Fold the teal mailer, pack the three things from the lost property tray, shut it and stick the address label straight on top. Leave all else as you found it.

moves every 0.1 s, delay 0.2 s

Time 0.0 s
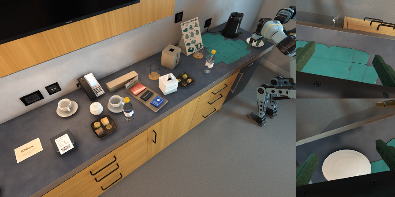C549 R782739640499600500415499447110e838695692 L714721585500600499415500447110e718665508

hold
R500498500 L500498500
R500492500e499500499 L500492500e499496499
R500485500e499498498 L500485500e498490499
R500480500e499493497 L500480500e498486499
R500478500e499490496 L500478499500500500500e499485499
R500479499501500500500e500488497 L500479500e499484499
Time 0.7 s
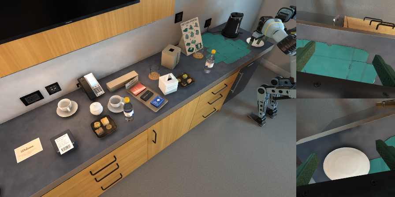C549 R782733640499600500415499447110e838694692 L714715584500600500415500447110e717661508

R500481499e500487497 L500481500e499484499
R500483500e501487498 L500483500e499484499
R500482501e502486498 L500482500e499484499
R500482501e502486498 L500482500e499484499
R500481500e501486498 L500481500e499483499
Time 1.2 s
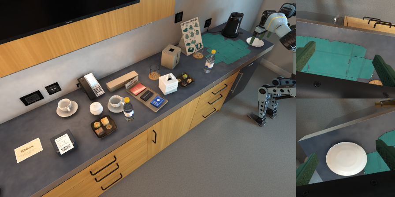C549 R782723640499600501415500447110e838686690 L714704584500600500415500447110e717652508

R500481500e501485497 L500481500e499483500
R500481500e501485497 L500481500e499483500
R500482500e501486498 L500483500e499483499
R500482500e501486497 L500482501e499482500
R500482500e501487497 L500481501e499482500
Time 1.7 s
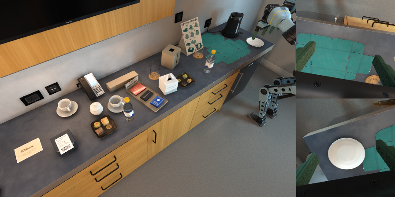C549 R782712640499600501415500447110e839678689 L714694584500600499415500447110e717643508

R500484500e501489497 L500484500e498483500
R500490500499500500500e502492497 L500490500e497485500
Re501500498 Le497492501
hold
hold
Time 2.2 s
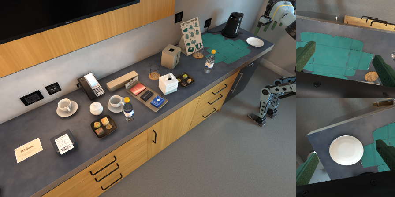C549 R782706640499600500415499447110e840674687 L714687585500600499415499447110e715635508

hold
R500499499
hold
B499502500
B498506499
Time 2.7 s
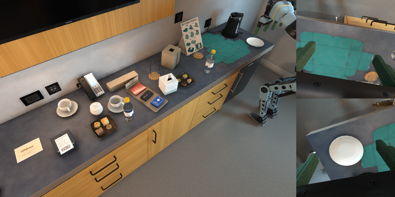C549 R782706640499600500415499447110e839674687 L714687584500600499415500447110e715635508

B497510499
B496514499
B495518499
B494522498
B492525497
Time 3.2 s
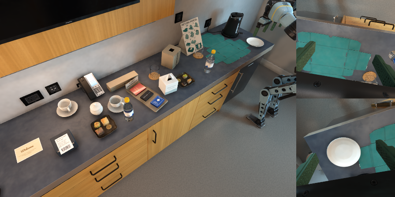C549 R778706636499600500415499447110e836674682 L710687580500600499415499447110e711635504

B491528497
B491530497
B490533497
B489535497
B489536497
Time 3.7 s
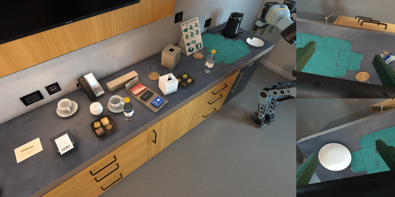C549 R768706624499600500414499448110e826674670 L700687570500600499414499448110e700635493

B489537497
B489538496
B489539496
B488538496
B488537497
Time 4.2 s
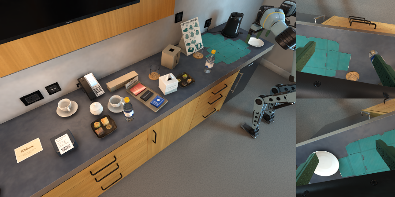C549 R755706609499600500414499449110e813674654 L685687556500600499414500449110e684635479

B489536497
B490535497
B490532497
B491530497
B492527497
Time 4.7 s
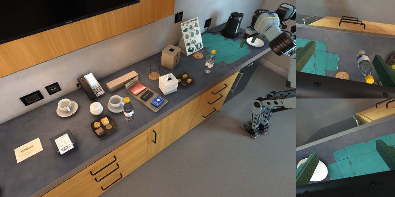C549 R742706595499600500413499450110e801674639 L672687542500600500413500451110e670635466

B493524498
B494521498
B495517498
B496513499
R501500501 B497509500
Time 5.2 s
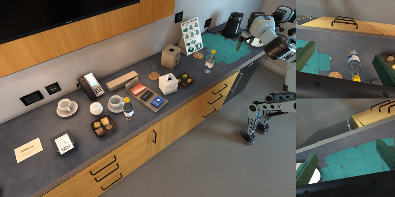C549 R733706586499600500413499451110e793674630 L663687534500600500413500451110e660635457

B498505500
hold
hold
hold
hold
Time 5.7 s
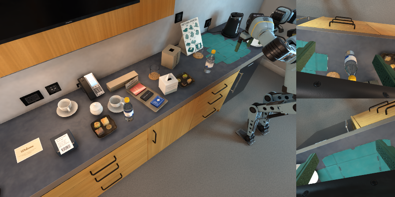C549 R732706584499600500413499451110e791674628 L661687532500600500413500451110e659635455

L498502500501499499500
L497504500502497498500
L496505500502496498500
L495507501503495497500e495516496
L494510502504495496500e492523497
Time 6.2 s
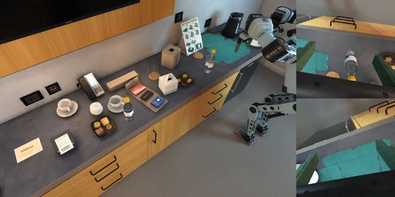C549 R732706584499600500413499451110e791674628 L660688532502600502414503448110e658638454

L494513503504494495500e492525496
L494515505504493494500e491527499
L495517508504493493500e490529501
L497519511504494493500e489532504
L499521514503494493500e488534508
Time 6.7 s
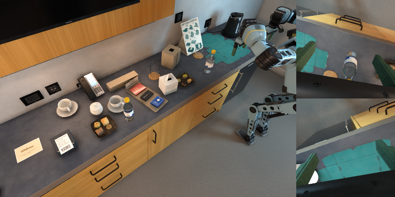C549 R732706584499600500413499451110e791674628 L657695534512599510422515439110e653652453

L502522518503495492500e488533511
L505523522502496492500e487533517
L508523525501498493500e487534522
Re500501500 L511523528500499494500e487531528
L514520532500500495500e488525532
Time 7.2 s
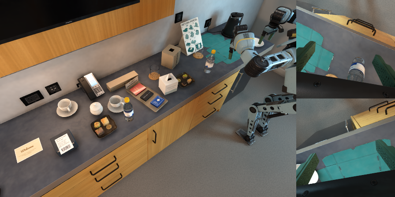C549 R732706584499600500413499451110e791674628 L659708545525596515430529434110e647670461

L518519536500501497500e488521539
L520517536498502498500e490518541
L520514533497503500500e492512542
L521513532497504502500e494505543
L521511531497504504500e496502543
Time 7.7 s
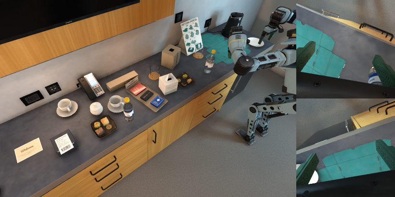C549 R732705584499600500413499451110e791674628 L668717563530595512430530435110e641681481

L519508529498504505500e498496541
L517507526497504507500e499492538
L515505523497504508500e501489537
L513503521498503509500e503487535
L510503518498503509500e504487531
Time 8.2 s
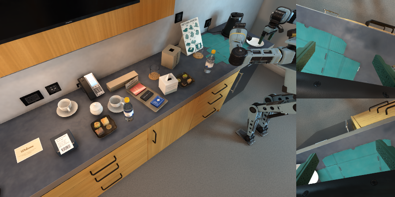C549 R732706584499600500413499451110e791674628 L678722578520598504423518439110e640678504

L508502515498502508500e504486525
L506501512499502508500e505486522
L504501510499502507500e504488517
L502500508499501506500e504490515
L501500506500501504500e503493510
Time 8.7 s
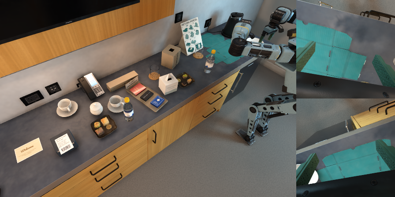C549 R732706584499600500413499451110e791674628 L682723586505600500418504442110e643671518

L501499503500500503500e502495506
L500500501
hold
hold
hold
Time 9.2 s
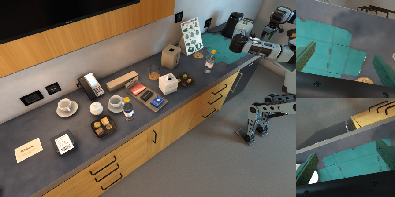C549 R732706584499600500413499451110e791675628 L682723587500600500418500442110e644669521

R498511519500501500500e514490508 L492513515500503500500
R496521539500501500460e524483513 L483526531500506500460
R495525550500502500460e524493512 L479533538500507500460
R495524549500502500460e518506508 L479532538500507500460
R495524546500502500460e514512506 L479531536501507501460
R495524546500502500460e510512504 L479532535501506501460
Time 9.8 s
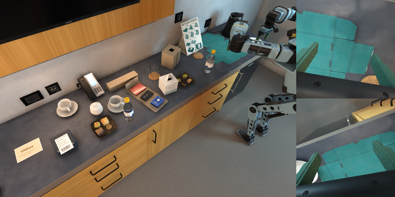C549 R730714600500600500412500453085e800672633 L675733600500600499414500449086e647674530

R495525546500502500467e509511503 L480536534501506500466
R495525547 L483539531501506500500
R495525547501501500500 L489545519500504501500
R495524546501502500500 L495546509
R495524545 L498530503
